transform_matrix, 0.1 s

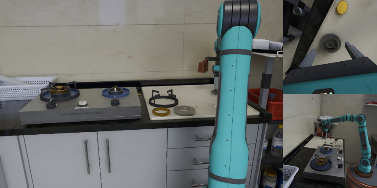R 722 -267 58, 0 0 -100, -70 71 0, 95. Camera -461 302 402, 95 -9 -30, -10 -99 -2
matrix: -0.709 -0.705 0.001 0.722 -0.705 0.709 -0.002 -0.267 0.001 -0.002 -1.000 0.058; gripper: 0.095

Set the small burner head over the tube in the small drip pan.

matrix: -0.709 -0.705 0.001 0.722 -0.705 0.709 -0.001 -0.265 0.001 -0.001 -1.000 0.059
